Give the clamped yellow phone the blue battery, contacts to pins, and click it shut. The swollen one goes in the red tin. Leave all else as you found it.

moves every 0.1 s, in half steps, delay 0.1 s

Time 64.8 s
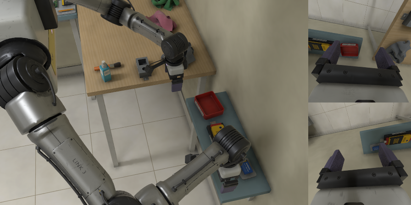C552 R545730358500600500479500598094e476690314 L513742463500600500479500598094e457702522

hold
B500500504
B499500513
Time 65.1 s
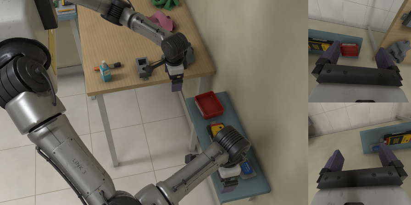C552 R546730358500600500478500598094e477690315 L513742464500600500478500598094e457702522

B497500526
B495500539
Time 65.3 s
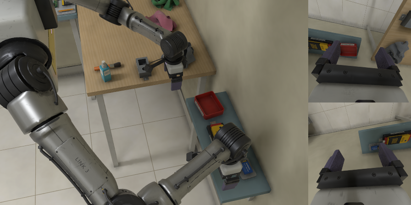C552 R547730363500600500475500597094e480690317 L511742467500600500475500597094e453702524

B494500551
B493500560
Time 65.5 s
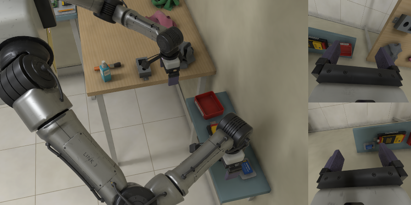C552 R550731374500600500468500595094e487690323 L507742475500600500468500595094e444702528

B493501567
B492502572
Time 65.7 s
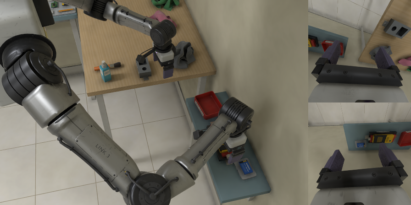C552 R553730389500600500459500591094e495690333 L500742486500600500459500591094e432702531

B492502575
B492502576
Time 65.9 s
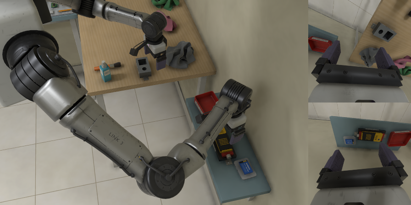C552 R554731407500600500449500586094e503690344 L490742497500600500448500586094e418702535

B492502574
B493503569
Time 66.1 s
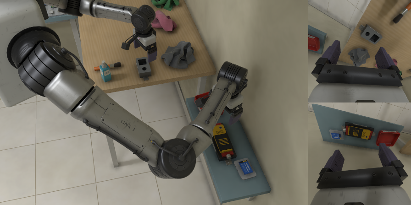C552 R553730429500600500437500578094e510690356 L477742509500600500437500578094e404702536

B494503562
B495503553
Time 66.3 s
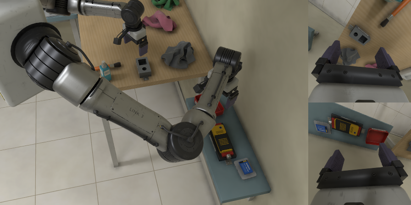C552 R551731444500600500430500572094e514690368 L468742516500600500430500572094e391702536

B496503543
B497502531
